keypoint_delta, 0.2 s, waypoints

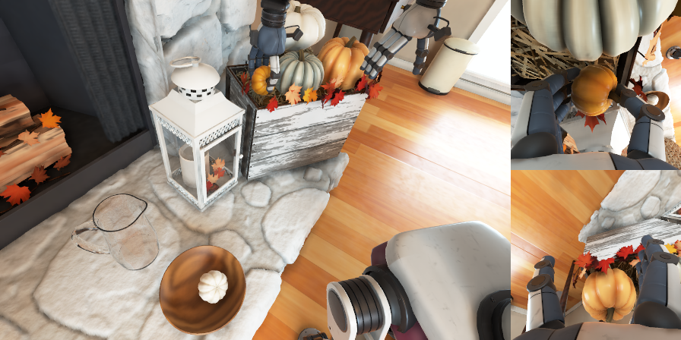R 396 269 641, 0 100 0, -98 0 -21, 126, tips 0 -75 145, 23 74 147, 0 74 147, -23 74 147. L 65 355 677, 0 100 1, 39 1 -92, 55, tips 0 38 145, 23 -31 147, 0 -34 147, -23 -30 147. Camera 962, 8 74 67, 99 -11 0

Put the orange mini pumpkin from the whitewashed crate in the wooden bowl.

R499500500501500499501500499 L499407500496499512506499487t500487498i500507499m500507499r500506499
